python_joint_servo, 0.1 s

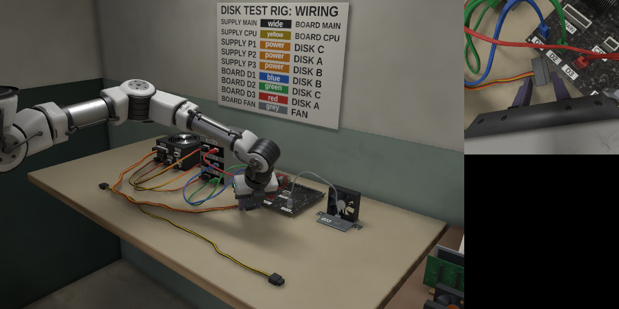R joints -10 96 109 84 -75 -94 45, 801 -189 16, 28 45 -85, 86 -51 1, 39. Torso joints 652. Base. Camera 29 -907 549, 66 67 -34, 71 -70 0
arm.servo_j([-0.169, 1.684, 1.901, 1.468, -1.309, -1.633, 0.794])
arm.gripper.move(0.039)
torso.move(0.652)
base.move(0.000, 0.000, 0.000)

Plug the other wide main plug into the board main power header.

arm.servo_j([-0.169, 1.680, 1.903, 1.465, -1.306, -1.630, 0.795])
arm.gripper.move(0.000)
